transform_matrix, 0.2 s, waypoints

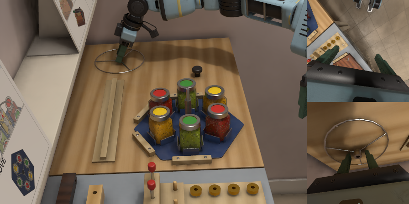R 292 -897 22, 30 -28 -91, 68 74 0, 43. L 431 -32 252, 0 0 -100, 0 100 0, 110. Base. Camera 1119 285 805, -52 -64 -57, -74 66 -6
right matrix: -0.674 0.675 0.300 0.292 0.614 0.738 -0.280 -0.897 -0.411 -0.004 -0.912 0.022; gripper: 0.043
left matrix: -1.000 -0.002 0.002 0.431 -0.002 1.000 -0.001 -0.032 -0.002 -0.001 -1.000 0.252; gripper: 0.110
base: 0.000 0.000 0.000

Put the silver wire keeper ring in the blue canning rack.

right matrix: -0.674 0.675 0.301 0.292 0.614 0.738 -0.279 -0.897 -0.410 -0.003 -0.912 0.022; gripper: 0.014
